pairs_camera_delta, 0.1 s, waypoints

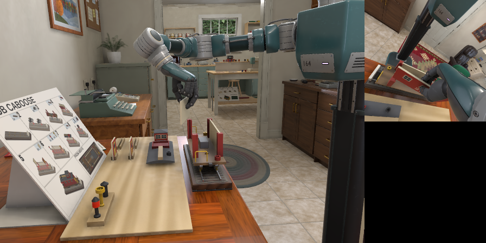R 11 -54 882, 5 98 19, 98 -1 -18, 0, tips 15 39 124, 25 53 125, 6 53 124, -9 40 59, -20 38 54. Base. Camera 358, -3 -97 -23

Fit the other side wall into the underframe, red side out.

position x=+16 y=+2 z=-13 rotation rx=-0.3 ry=-9.7 rz=-2.4 grip=+1 thumb thumb_x=+3 thumb_y=+25 thumb_z=-12 index index_x=-4 index_y=-12 index_z=-5 middle middle_x=-1 middle_y=-11 middle_z=-5 ring ring_x=+0 ring_y=+0 ring_z=+0 little little_x=+1 little_y=+0 little_z=+0 | base forward=+0 left=-1 turn_left=+0.0
